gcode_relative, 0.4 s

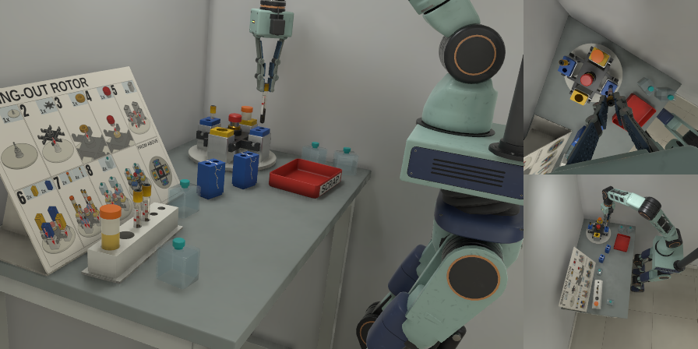R 512 -194 216, 0 0 -100, -72 -69 0, 15. Base. Camera -4 1139 468, 33 -88 -33, -92 -38 9

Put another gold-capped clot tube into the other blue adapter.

G91 G1 X-0.1 Y-0.2 Z-27.8 A0.0 B0.0 C0.0 S9.6
